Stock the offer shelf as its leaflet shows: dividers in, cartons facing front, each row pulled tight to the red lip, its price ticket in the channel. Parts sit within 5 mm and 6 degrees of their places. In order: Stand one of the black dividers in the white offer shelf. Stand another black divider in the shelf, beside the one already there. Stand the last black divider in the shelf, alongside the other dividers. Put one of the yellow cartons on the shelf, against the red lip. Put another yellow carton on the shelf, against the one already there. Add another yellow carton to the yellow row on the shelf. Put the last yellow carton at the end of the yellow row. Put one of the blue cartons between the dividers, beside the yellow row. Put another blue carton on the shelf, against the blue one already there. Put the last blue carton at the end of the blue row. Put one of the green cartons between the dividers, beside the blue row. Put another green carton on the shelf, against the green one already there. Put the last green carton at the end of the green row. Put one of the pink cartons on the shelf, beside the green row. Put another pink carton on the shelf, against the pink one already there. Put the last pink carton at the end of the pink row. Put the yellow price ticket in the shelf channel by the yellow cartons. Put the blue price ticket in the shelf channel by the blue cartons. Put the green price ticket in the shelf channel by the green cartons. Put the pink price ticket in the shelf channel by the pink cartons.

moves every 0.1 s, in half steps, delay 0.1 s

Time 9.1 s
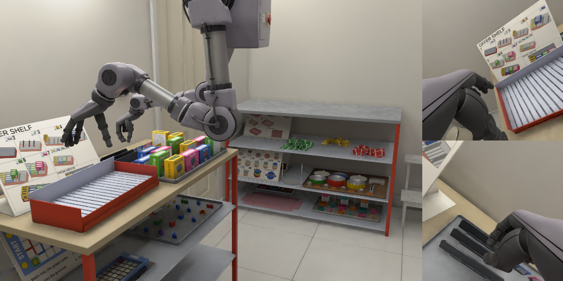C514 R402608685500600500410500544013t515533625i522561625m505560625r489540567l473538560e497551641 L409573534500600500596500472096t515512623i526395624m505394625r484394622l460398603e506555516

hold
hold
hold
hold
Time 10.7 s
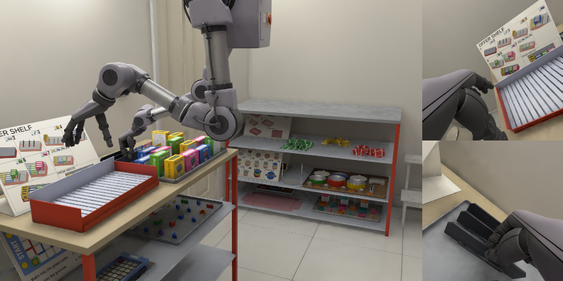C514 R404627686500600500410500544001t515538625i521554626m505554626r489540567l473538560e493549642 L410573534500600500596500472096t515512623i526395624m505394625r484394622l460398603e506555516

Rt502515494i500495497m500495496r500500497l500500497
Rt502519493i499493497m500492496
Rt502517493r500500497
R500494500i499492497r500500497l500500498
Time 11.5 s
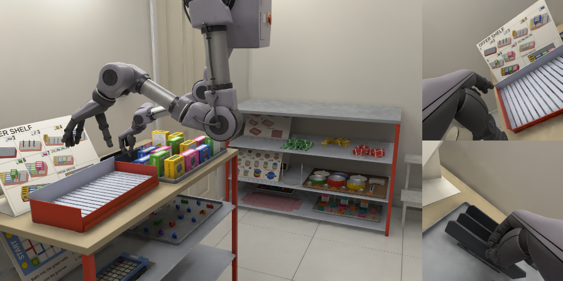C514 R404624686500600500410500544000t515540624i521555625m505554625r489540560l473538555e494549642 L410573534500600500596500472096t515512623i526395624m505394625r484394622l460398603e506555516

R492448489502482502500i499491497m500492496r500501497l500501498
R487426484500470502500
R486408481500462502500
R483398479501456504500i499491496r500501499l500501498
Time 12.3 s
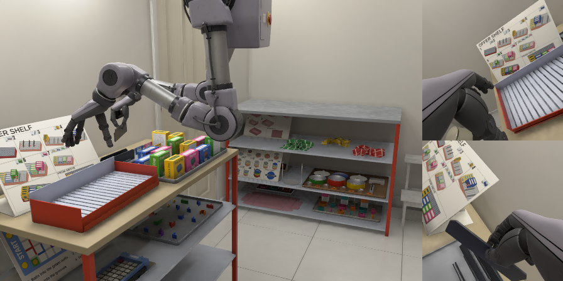C514 R399589679495600501400495497000t515540624i521554625m505554625r488542556l472539551e497550645 L410573534500600500596500472096t515512623i526395624m505394625r484394622l460398603e506555516

R483398479496458503500
R487418484496466501500
R489438488498474500500
R494468493498486500500
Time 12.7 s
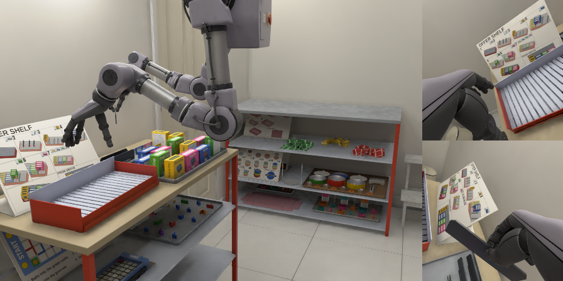C514 R395569674494600499405493469000t515540624i521554625m505554625r488542556l472539551e490546651 L410573534500600500596500472096t515512623i526395624m505394625r484394622l460398603e506555516

R498490498
hold
hold
hold
B498500505
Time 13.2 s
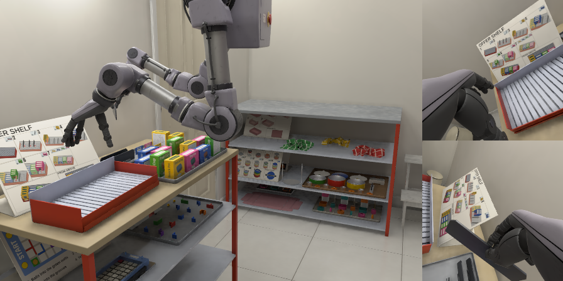C514 R395567674493600498406493467000t515540624i521554625m505554625r488542556l472539551e489545652 L410573534500600500596500472096t515512623i526395624m505394625r484394622l460398603e506555516

B496499515
B494498526
B492498537
B489498546
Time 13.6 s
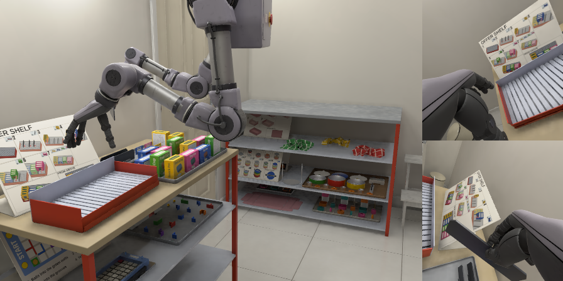C514 R393567669494600497407493463000t515540624i521554625m505554625r488542556l472539551e488545651 L413573530500600500597500476096t515512623i526395624m505394625r484394622l460398603e510555515

B487497555
B485496563
B484496571
B482496575
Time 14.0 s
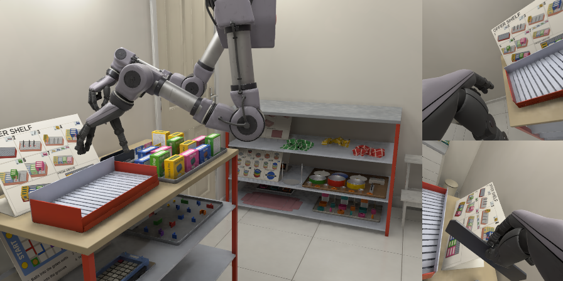C514 R385567647494600497414493449000t515540624i521554625m505554625r488542556l472539551e482545645 L427573514500600500600500491096t515512623i526395624m505394625r484394622l460398603e525555514

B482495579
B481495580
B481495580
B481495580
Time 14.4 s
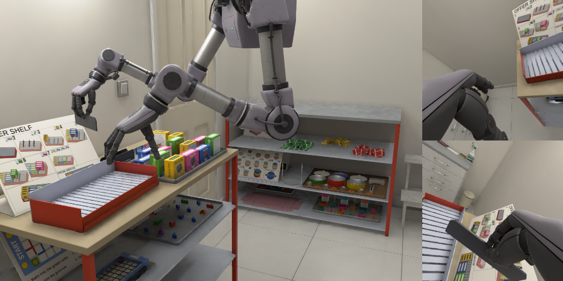C514 R380567614495600495428493431000t515540624i521554625m505554625r488542556l472539551e475545634 L452573494500600500599500515096t515512623i526395624m505394625r484394622l460398603e547555517

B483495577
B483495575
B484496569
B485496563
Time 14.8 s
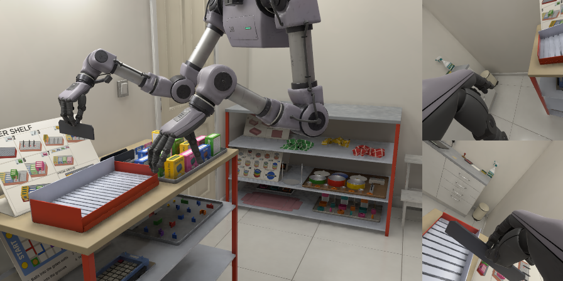C514 R383567577496600494448493415000t515544623i521553624m505551623r488542556l472539551e470545619 L483573479500600500592500539096t515512623i526395624m505394625r484394622l460398603e572555527

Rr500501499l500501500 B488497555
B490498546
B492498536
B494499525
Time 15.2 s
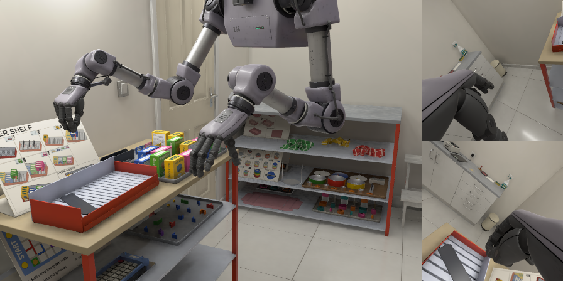C514 R389567558497600494461493408000t515544623i521553624m505550623r488543556l472540551e469545612 L502573474500600500585500552096t515512623i526395624m505394625r484394622l460398603e581555533

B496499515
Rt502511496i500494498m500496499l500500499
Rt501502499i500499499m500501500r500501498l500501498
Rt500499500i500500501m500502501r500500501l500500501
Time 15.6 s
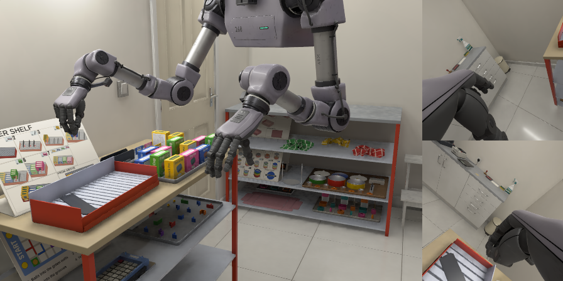C514 R392567551498600494466493406000t515544623i521553625m505550624r488543556l472540551e469545610 L509573474500600500583500556096t515512623i526395624m505394625r484394622l460398603e585555536

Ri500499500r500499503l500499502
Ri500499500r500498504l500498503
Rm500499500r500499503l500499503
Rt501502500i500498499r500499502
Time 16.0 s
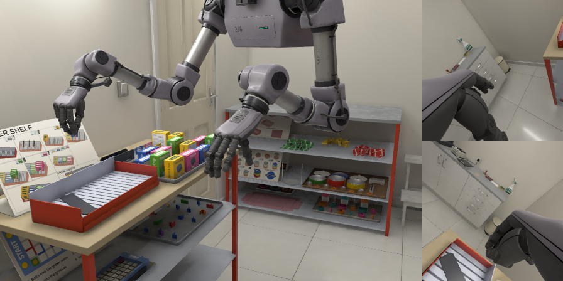C514 R392567551498600494465493406000t515542623i521554625m505552625r488542558l473539552e469545610 L509573474500600500583500556096t515512623i526395624m505394625r484394622l460398603e585555536

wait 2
Rr500500501
hold
Rt500498500i500504501m500499499
Rt499483503i501519504m500491488r500500501l500499501
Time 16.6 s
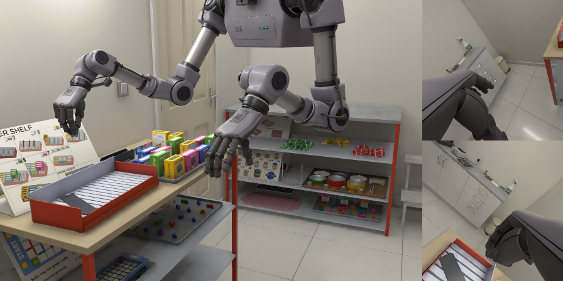C514 R392567551498600494465493406000t515542624i521554625m505552625r488541560l473539554e469545610 L509573474500600500583500556096t515512623i526395624m505394625r484394622l460398603e585555536

Rt499471504i503529504m500487469r500499502l500499502
Rt500460502i504544499m500491461r500499504l500499503
Rt501462497m500501464r500499505l500499504
Rt501472495i502521495
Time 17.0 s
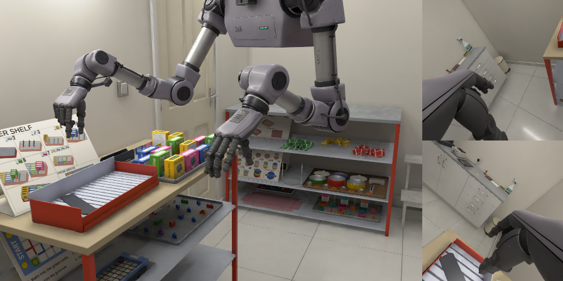C514 R392567551498600494465493406041t515509628i525592628m505539588r489540563l473538557e469545610 L509573474500600500583500556096t515512623i526395624m505394625r484394622l460398603e585555536

Rm500503492l500500502
Ri500503499m500501498
hold
R500504500t500506501i500493501
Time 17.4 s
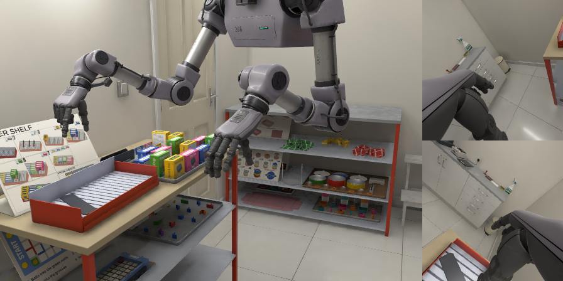C514 R392567551498600494465493406071t515488623i526605624m505543575r489540566l473538559e469545610 L509573474500600500583500556096t515512623i526395624m505394625r484394622l460398603e585555536

R498520502500508500500t500510501i499489501
R496540503502516500500t500512501i499488501
R497566505504524499500t500511499i499490498
R493584506504530499500t500511494i499490493
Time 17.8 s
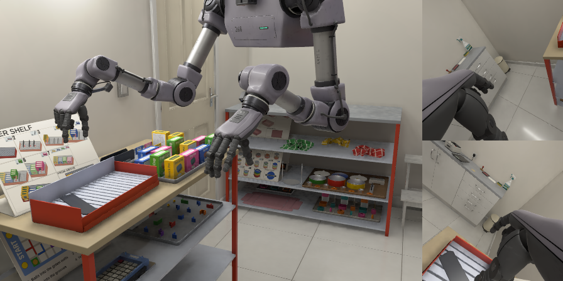C514 R391575552498600495456494410051t515501624i525591625m505543575r489540566l473538559e472547609 L509573474500600500583500556096t515512623i526395624m505394625r484394622l460398603e585555536

R493598506504536497500t500510490i500491490
R493598506502538500500t500505493i500496493
R493598506502538500500t500504493i500497494
R493598508504536499500t500503500i500497499m500500499
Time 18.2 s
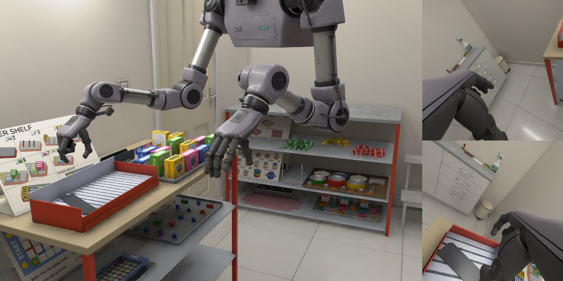C514 R390596553499600497434497425037t516511615i524582616m505543575r489540566l473538559e478549607 L509573474500600500583500556096t515512623i526395624m505394625r484394622l460398603e585555536

R491596506504536499500t500501499i500499499
R491592504504534499500t500500498i500500499
R495572503502526500500t500500498
R496550503500518500500m500500501
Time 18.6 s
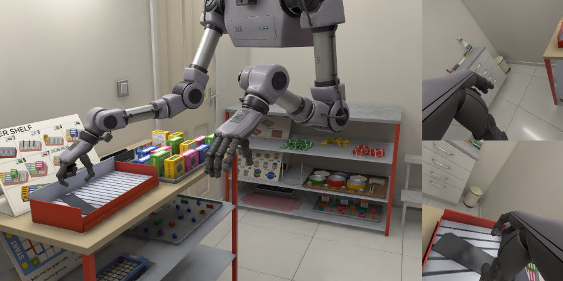C514 R388615555500600500418500443034t516512613i524580614m505543574r489540566l473538559e478548603 L509573474500600500583500556096t515512623i526395624m505394625r484394622l460398603e585555536

R496526503500510502500
hold
hold
hold
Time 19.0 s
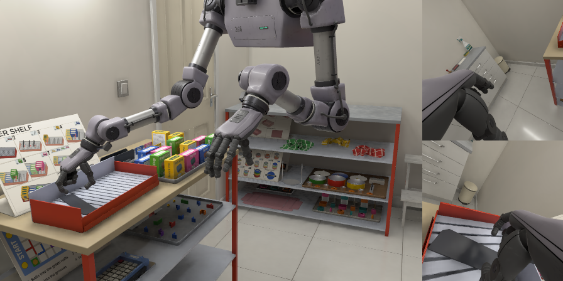C514 R388618555500600500416500446034t516512613i524581613m505543575r489540566l473538559e478547602 L509573474500600500583500556096t515512623i526395624m505394625r484394622l460398603e585555536

R502516500
R502532500
R500540500
R498538500
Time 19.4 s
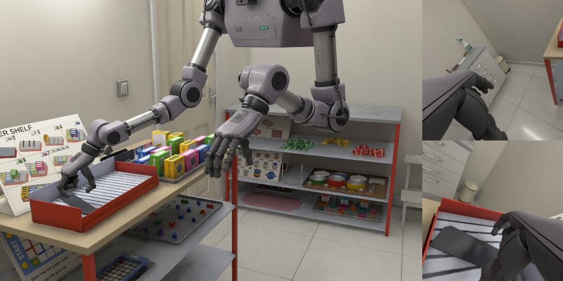C514 R388624555500600500416500446034t516512613i524581613m505543575r489540566l473538559e476546601 L509573474500600500583500556096t515512623i526395624m505394625r484394622l460398603e585555536

R500534500
R500526500
R500512500
hold
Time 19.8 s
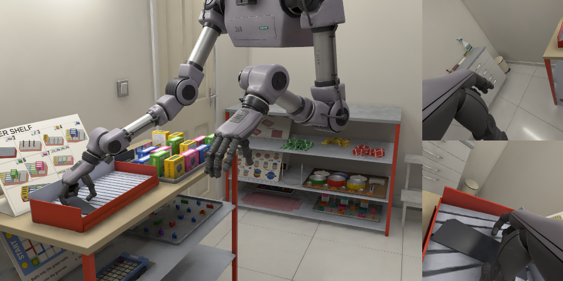C514 R388629555500600500416500446034t516512613i524581613m505543575r489540566l473538559e473544599 L509573474500600500583500556096t515512623i526395624m505394625r484394622l460398603e585555536

hold
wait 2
R500502500
R500504500
R500504500
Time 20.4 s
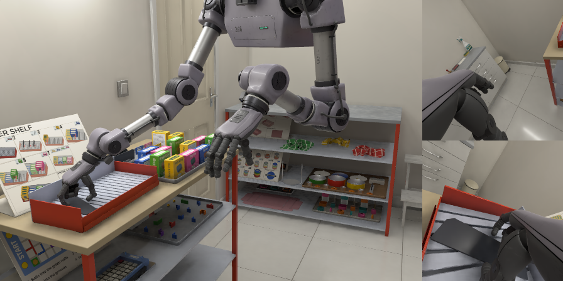C514 R388629555500600500416500446034t516512613i524581613m505543575r489540566l473538559e473544599 L509573474500600500583500556096t515512623i526395624m505394625r484394622l460398603e585555536

hold
R500502500
R500504500
hold
hold
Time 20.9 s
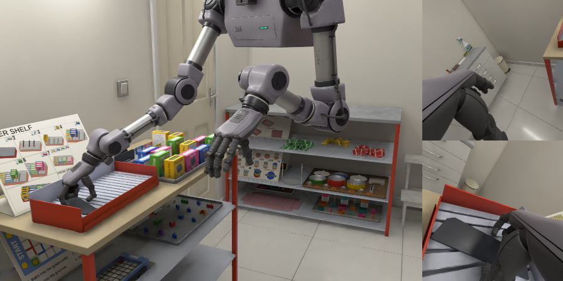C514 R388630555500600500416500446034t515512612i524581613m505543575r489540566l473538559e472544598 L509573474500600500583500556096t515512623i526395624m505394625r484394622l460398603e585555536

Rt499500500
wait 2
Rt500501500i500498500
Rt500504499i500495499m500500498r500500499l500500499
Rt500507500i499493499m500500497r500500497l500500497
Rt500506500m500500497
Rt500503499i500498499m500500497r500500497
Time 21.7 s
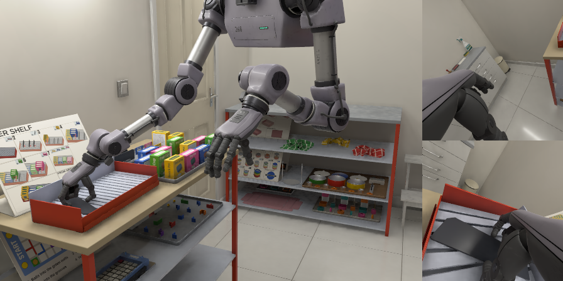C514 R388630555500600500416500446028t515516612i523575612m505543572r489540564l473538557e472544598 L509573474500600500583500556096t515512623i526395624m505394625r484394622l460398603e585555536

Rm500500497r500500497l500500498
R500502500m500500497l500500498
R500504500m500500497r500500497l500500498
Ri500499499m500500497r500501498l500501498
Rm500500497r500501498
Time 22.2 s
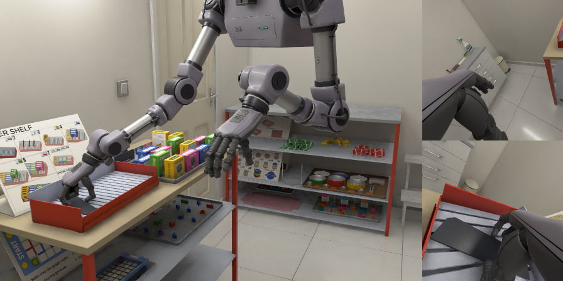C514 R388630555500600500416500446028t515516611i523575611m505543566r488541559l473539553e472543598 L509573474500600500583500556096t515512623i526395624m505394625r484394622l460398603e585555536

Rt500501500m500501498r500501499
Ri500501500m500501500
Rt500499500m500500501r500500501l500500501
Ri500502501m500500503r500500502
Rr500500503l500500502
Ri500501500m500500503l500499502
R500502500m500500503r500499502l500499502
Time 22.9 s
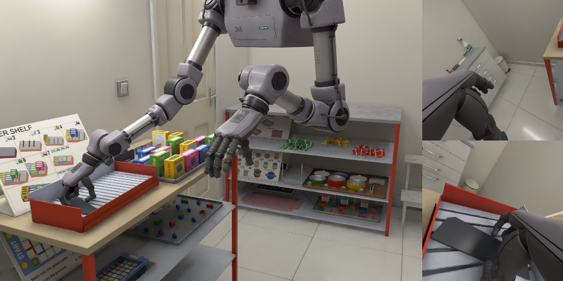C514 R388630555500600500416500446030t515516611i524577612m505544568r488541560l473539554e472543598 L509573474500600500583500556096t515512623i526395624m505394625r484394622l460398603e585555536

hold
Rl500500501
Rr500500501
Rt500499500i500501500m500499501r500500502l500500501
Rl500500501
Rm500500502l500500502
Rt501502500i500498500m500500501l500500501
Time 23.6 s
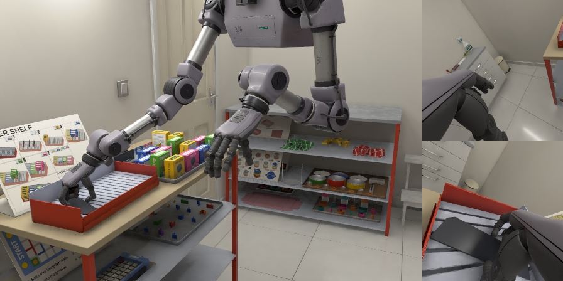C514 R388630555500600500416500446030t515515610i524577611m505543573r489540564l473538558e472543598 L509573474500600500583500556096t515512623i526395624m505394625r484394622l460398603e585555536

R500504502t501505499i500495499m500500498r500500498l500500498
Rm500500497r500500497
R502502500t500503500i500497499m500500497
Rt500503500m500500497r500500497l500500498
Rt500504498i500496498m500500497l500500498
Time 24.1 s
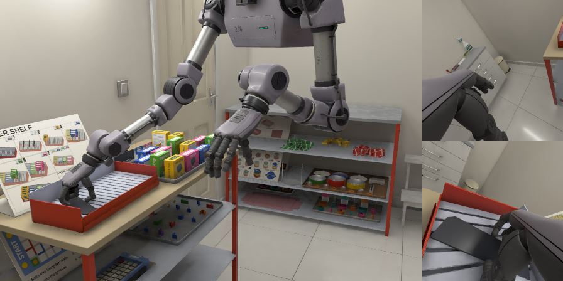C514 R388631555499600500416500446028t515517610i524576610m505543570r489540561l473538556e472543598 L509573474500600500583500556096t515512623i526395624m505394625r484394622l460398603e585555536

Rm500500497r500501498
R500504502t500502499i500498499m500501498l500501499
Rm500501500
Rt500501500i500499500m500500502r500500501l500501501
Rm500499503r500500502l500500502
R502502502i500500501m500499503r500499503
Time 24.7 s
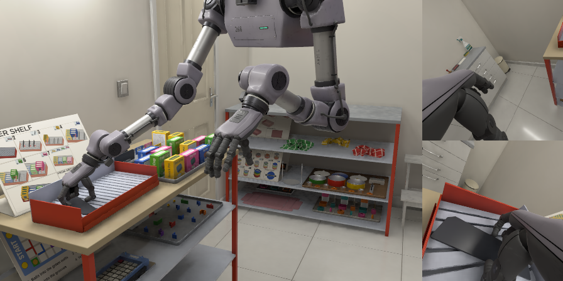C514 R388631555500600500416500446028t515517608i524575609m505544568r488541560l473539554e472543598 L509573474500600500583500556096t515512623i526395624m505394625r484394622l460398603e585555536

Rt501500500m500500503l500499502
Rr500499502l500499502
Rm500500502r500500502
hold
Rm500500501l500500501
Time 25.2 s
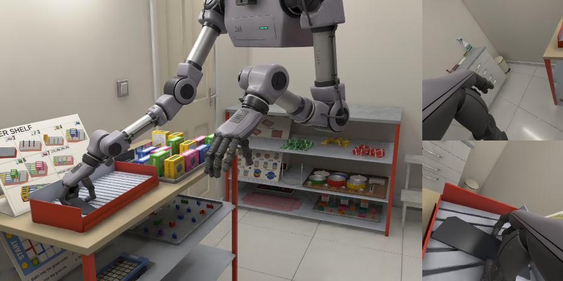C514 R388631555499600500416499446028t516517608i524576610m505543571r489540563l473538557e472543598 L509573474500600500583500556096t515512623i526395624m505394625r484394622l460398603e585555536

Rt500502500i500497499
Rt500504500i500496499m500500498r500500498l500501498
Rm500500497r500500497
Rt500505500i500495499m500500497
R500504500m500500497r500500497l500500498
Rm500500497r500501498l500500498
Rr500501498
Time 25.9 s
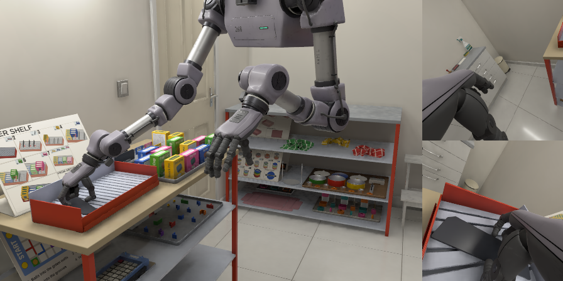C514 R388631555500600500416500446027t516517608i523575609m505543568r489540560l473539555e472543598 L509573474500600500583500556096t515512623i526395624m505394625r484394622l460398603e585555536

hold
hold
R500494500
R502486502
R500482502
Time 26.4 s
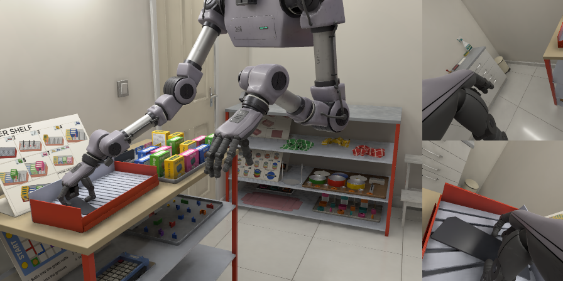C514 R388630555500600500416500446027t515517609i523575610m505543566r488541559l473539554e473544599 L509573474500600500583500556096t515512623i526395624m505394625r484394622l460398603e585555536

R500480500t500506499i499494499m500501498r500501499l500501498
R498480498
R500480500500500498500m500501498r500501498
R498472500
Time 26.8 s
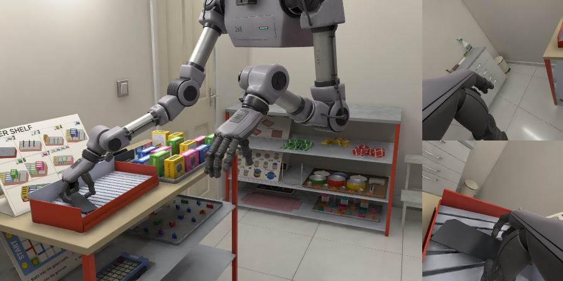C514 R388627555500600500416500446027t515517609i523575610m505544565r488542558l472539552e475545600 L509573474500600500583500556096t515512623i526395624m505394625r484394622l460398603e585555536

R498466500
R500460500
R500458498i500494498m500500499r500500499l500501499
R500460498
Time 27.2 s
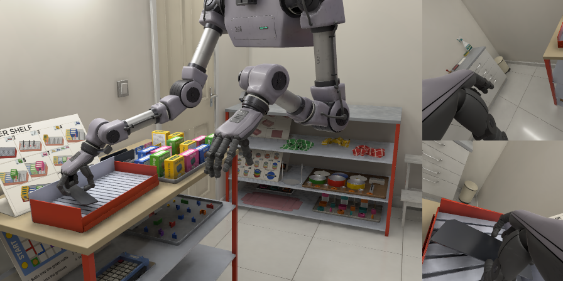C514 R388618555500600500416500446027t515517609i523575610m505545564r488543557l472540552e478547602 L509573474500600500583500556096t515512623i526395624m505394625r484394622l460398603e585555536

R500466500
R500478500
hold
hold
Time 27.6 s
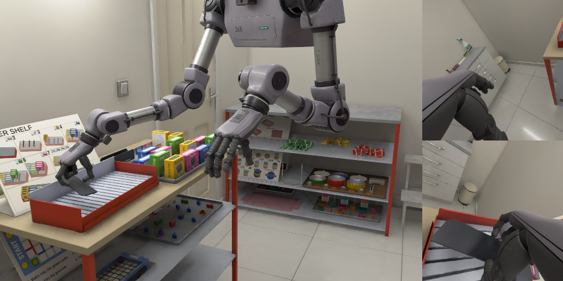C514 R388613555500600500416500446027t515517609i523575610m505545563r488543556l472540551e479548603 L509573474500600500583500556096t515512623i526395624m505394625r484394622l460398603e585555536

hold
R510500518500488500500
R522500538500474500500
R538500564500456498500
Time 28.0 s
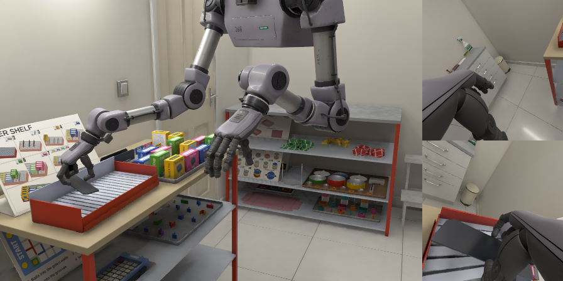C514 R389612557500600500419500441027t515517609i523575610m505545563r488543556l472540551e479549604 L509573473500600500583500556096t515512623i526395624m505394625r484394622l460398603e585555536

R548498574500444498500
R552496583498438498500
R554496585497434496500
R554496585499434496500
